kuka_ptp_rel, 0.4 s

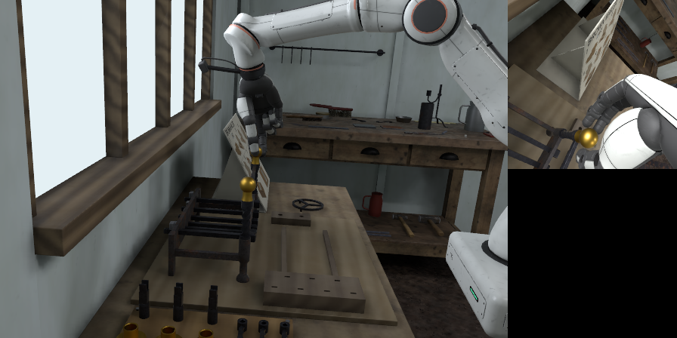R joints 18 37 65 -53 98 41, 650 -262 226, -20 28 -94, 0 -96 -28, 36, tips 21 38 177, 34 95 178, 8 95 178, -14 58 89, -31 56 81. Torso joints 511. Base. Camera 476 891 481, 15 -96 -26, -98 -16 5

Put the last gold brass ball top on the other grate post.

PTP_REL {A1 0.03, A2 -0.10, A3 -0.56, A4 -0.30, A5 0.77, A6 -0.62}
GRIP(36.5)
SET_ring({ring_x 0.1, ring_y -1.1, ring_z 3.2})
SET_little({little_x 0.3, little_y 0.2, little_z 3.6})
